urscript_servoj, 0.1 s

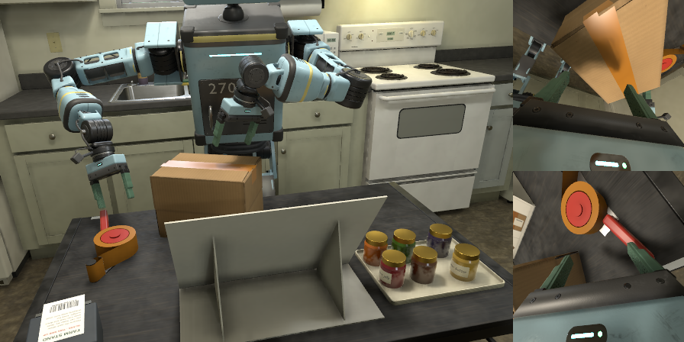R joints 77 81 -87 117 61 -38 68, 438 -374 855, 45 23 -86, -29 -88 -38, 100. L joints 94 18 -72 100 -90 89 -69, 415 -26 1007, -15 -31 -94, 53 -83 19, 100. Torso joints 465. Base. Camera 1488 -23 1362, -92 5 -39, 7 100 -3
servoj([1.3500, 1.4208, -1.5221, 2.0463, 1.0722, -0.6621, 1.1900]) # right
rq_move(24) # right
servoj([1.6447, 0.3081, -1.2629, 1.7509, -1.5724, 1.5478, -1.1959]) # left
rq_move(23) # left
set_torso([0.465])
set_base([0.000, 0.000, 0.0000])

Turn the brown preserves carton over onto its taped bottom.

servoj([1.3569, 1.4227, -1.5031, 2.0262, 1.2869, -0.6762, 1.1970]) # right
servoj([1.6401, 0.3165, -1.2396, 1.6493, -1.4713, 1.5952, -0.9828]) # left
set_base([0.000, 0.000, 0.0001])
